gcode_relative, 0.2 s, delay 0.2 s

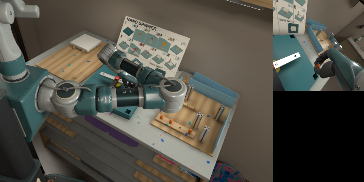R 365 -320 990, 0 0 -100, 24 -97 0, 7, tips 15 36 124, 24 57 125, 6 60 125, -10 43 56, -22 42 51. Base. Camera -406 -443 1708, 72 9 -68, 20 -98 9

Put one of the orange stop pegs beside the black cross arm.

G91 G1 X11.6 Y40.7 Z-5.6 A-0.1 B0.5 C0.4 S0.0
